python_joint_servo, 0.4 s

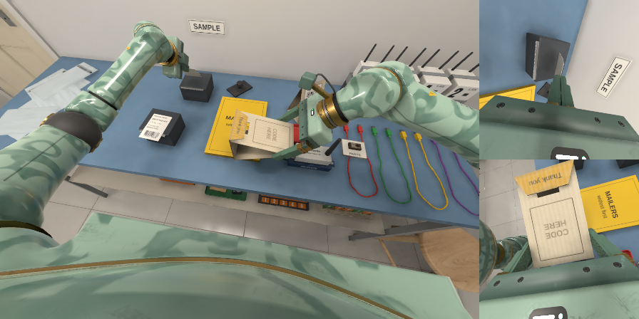R joints 73 44 -73 118 -111 72 -41, 408 -47 1005, 0 63 -78, 100 -1 -1, 103. L joints 59 32 -39 72 56 -76 133, 705 314 970, 67 0 -74, 74 0 67, 0. Torso joints 346. Base. Camera 129 11 1364, 48 8 -87, 16 -99 0
right.servo_j([1.268, 0.768, -1.271, 2.067, -1.943, 1.262, -0.723])
right.gripper.move(0.103)
left.servo_j([1.025, 0.560, -0.674, 1.261, 0.985, -1.328, 2.330])
left.gripper.move(0.000)
torso.move(0.346)
base.move(0.000, 0.000, 0.000)

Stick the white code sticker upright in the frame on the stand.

right.servo_j([1.268, 0.769, -1.271, 2.068, -1.943, 1.262, -0.723])
right.gripper.move(0.101)
left.servo_j([1.015, 0.618, -0.660, 1.426, 1.146, -1.432, 2.260])
